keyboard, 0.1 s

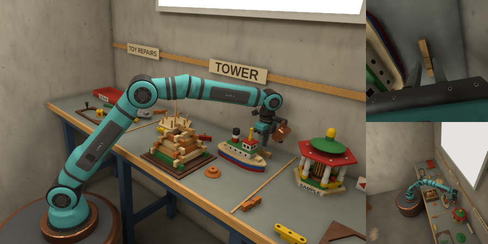R 394 586 1118, 0 100 0, 78 0 62, 26. Base. Camera 636, 1 40 92, 100 -4 0

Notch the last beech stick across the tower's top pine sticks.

> f6 s1
